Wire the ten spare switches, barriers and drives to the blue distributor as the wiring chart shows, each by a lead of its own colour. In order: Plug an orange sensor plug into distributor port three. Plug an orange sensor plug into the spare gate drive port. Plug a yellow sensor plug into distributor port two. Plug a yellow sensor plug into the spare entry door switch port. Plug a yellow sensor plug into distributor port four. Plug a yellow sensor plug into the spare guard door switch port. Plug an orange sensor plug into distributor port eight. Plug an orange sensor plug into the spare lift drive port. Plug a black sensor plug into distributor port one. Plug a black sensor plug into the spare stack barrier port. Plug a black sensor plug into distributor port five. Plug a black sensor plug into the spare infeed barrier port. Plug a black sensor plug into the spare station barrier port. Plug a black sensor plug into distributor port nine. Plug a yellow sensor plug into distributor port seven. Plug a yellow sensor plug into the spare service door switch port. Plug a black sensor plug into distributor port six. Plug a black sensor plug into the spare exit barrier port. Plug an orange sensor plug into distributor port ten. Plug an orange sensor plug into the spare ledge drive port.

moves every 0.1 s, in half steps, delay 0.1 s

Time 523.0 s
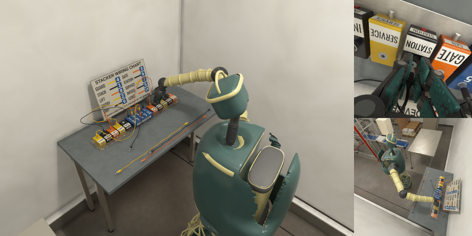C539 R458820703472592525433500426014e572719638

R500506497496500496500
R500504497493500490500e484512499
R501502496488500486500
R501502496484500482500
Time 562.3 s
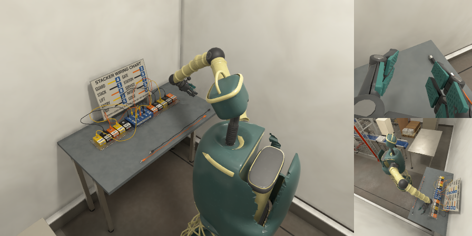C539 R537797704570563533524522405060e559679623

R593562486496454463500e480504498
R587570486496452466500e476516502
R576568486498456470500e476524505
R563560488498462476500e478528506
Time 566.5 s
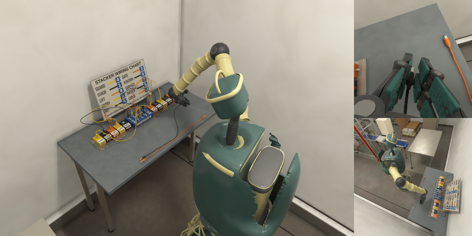C539 R516805675542578547530537412014e565669619

R383466467499526554500e527498503
R384466465499526554500e520500502
R383466464499526554500e514502502
R382466465499524554500e507502501
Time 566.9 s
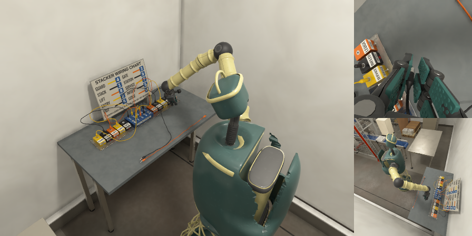C539 R494799668521589540500541409014e570668620

R383466467499524554500
R384466465499526554500e493500499
R382466465499526554500e484502499
R380472464497526552500e470502497
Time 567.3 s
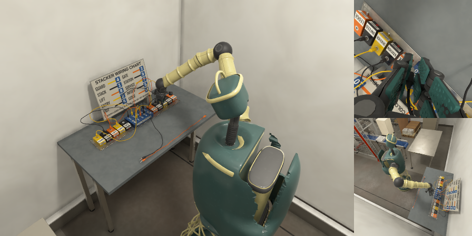C539 R466790659489592539463532413014e568668619

R380492464493524545500
R382514465491522536500
R391546466486518520500e414542501
R406572469480512506500e411562507
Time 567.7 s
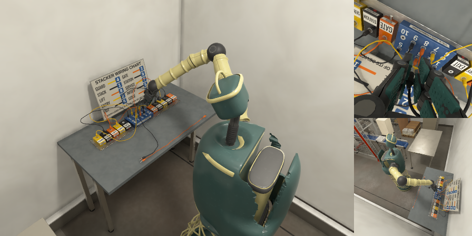C539 R440788651468586539440513421014e556669618

R424578475480508501500e420568509
R439570481483506498500e435566508
R459552486487504496500e452552504
R473534488491502497500e472536504
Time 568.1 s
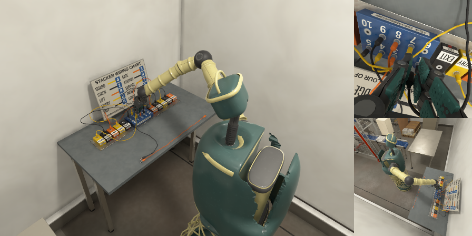C539 R423804646470591529434502425014e539683619

R487514493
R497504497
hold
hold
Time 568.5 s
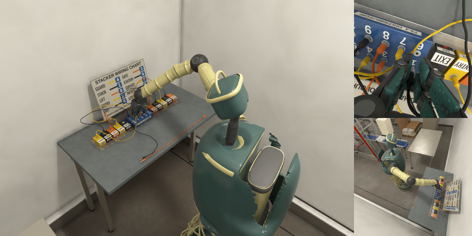C539 R419808644471592526433500426014e535688619

R499500499
hold
R500500500
hold
R500500500
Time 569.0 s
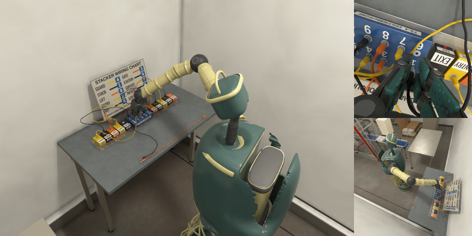C539 R419808645471592525433500426014e534688619

hold
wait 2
R494520495
R488540489
R491546492
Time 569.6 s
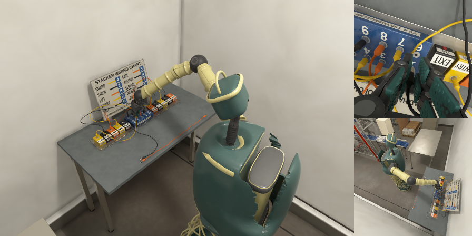C539 R418812644471592525433500426014e533689619

R497538497e486520500
R501526499e493518504
R501516499
R501512499499500499500
